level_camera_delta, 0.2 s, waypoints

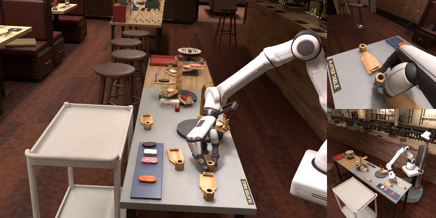R 225 755 1249, 27 88 -38, -80 0 -59, 12, tips 21 43 177, 23 89 178, 9 62 96, -14 58 86, -30 58 77. Base. Camera 789, 2 39 92, 100 -5 0

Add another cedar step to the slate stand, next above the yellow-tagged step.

R501479503500505500488t503528491i504473491m500500496r499501496l500501497 B500500500
